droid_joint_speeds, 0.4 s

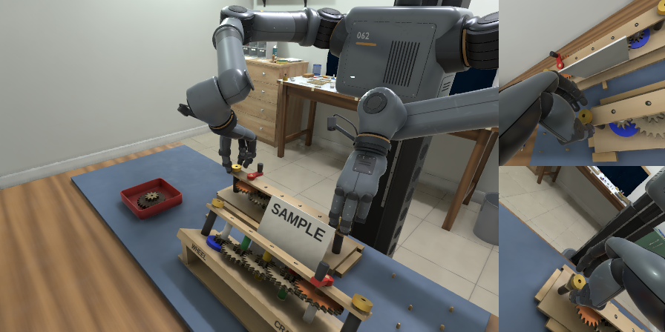R joints 83 47 -90 86 121 -98 -135, 505 -161 912, 0 1 -100, -99 -10 0, 33, tips 17 22 124, 26 71 125, 6 72 125, -13 40 67. L joints 68 70 -94 133 31 -77 113, 502 152 912, 0 -2 -100, -94 -34 1, 33, tips 17 -22 123, 26 -72 125, 6 -71 124, -13 -40 66. Torso joints 673. Camera 959 362 1260, -62 -64 -45, -73 68 3

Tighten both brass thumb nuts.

[0.05, -0.10, -0.07, 0.20, -0.41, -0.19, -0.64, 0.65, 0.000, 0.000, 0.000, 0.000, 0.000, 0.000, 0.000, 0.000, 0.000, 0.000, 0.000, 0.000, 0.02, -0.36, 0.16, -0.20, 0.48, -0.69, 0.81, 0.65, 0.000, 0.000, 0.000, 0.000, 0.000, 0.000, 0.000, 0.000, 0.000, 0.000, 0.000, 0.000, -0.003]
